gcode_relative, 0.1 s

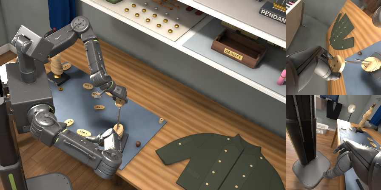R 273 -116 109, -41 -13 -90, -30 95 0, 43, tips 12 1 104, 13 77 105, 6 37 62, -8 34 55, -18 33 50. L 477 -21 334, 20 29 -93, -83 55 -1, 28, tips 11 -12 104, 12 -67 105, 5 -38 53, -9 -36 47, -18 -35 42. Base. Camera 17 -1170 1596, 32 64 -70, 93 -35 11

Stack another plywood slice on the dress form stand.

T1 G91 G1 X0.0 Y0.0 Z0.0 A0.0 B0.0 C0.0 S43.0
T2 G91 G1 X-0.5 Y-1.0 Z-3.8 A0.0 B0.0 C0.0 S12.7
